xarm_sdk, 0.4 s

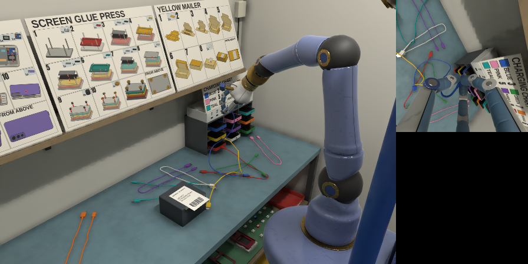R 565 -155 268, 62 3 -78, 41 -86 30, 4, tips 0 -11 147, 4 3 143, -10 9 147. Base. Camera -129 804 759, 59 -67 -45, -75 -66 0
arm.set_servo_cartesian([565.3, -155.4, 267.8, 159.1, -33.3, 37.4])
arm.set_gripper_position(25)
arm.move_thumb(0.0, -11.5, 146.6)
arm.move_index(4.4, 2.9, 142.7)
arm.move_middle(-10.1, 9.2, 146.8)
base.move(0.0, 0.0, 0.0)

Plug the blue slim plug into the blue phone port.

arm.set_servo_cartesian([561.9, -213.5, 193.5, 151.3, -41.8, 42.2])
arm.set_gripper_position(0)
arm.move_thumb(0.0, -3.3, 142.6)
arm.move_index(1.9, 2.0, 141.6)
arm.move_middle(-1.0, 0.1, 140.7)
